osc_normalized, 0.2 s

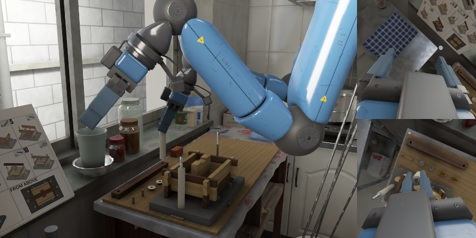R 550 67 229, 37 21 -91, 50 -87 0, 17. L 475 465 364, 55 34 -76, 53 -85 0, 94. Base. Camera 96 915 496, 42 -88 -24, -90 -43 1

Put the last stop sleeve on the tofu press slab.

[-0.167, -0.223, 0.173, 0.003, 0.001, -0.070, 1.00, 0.000, 0.000, 0.000, 0.000, 0.000, 0.000, -1.00, 0.000, 0.000, 0.000]
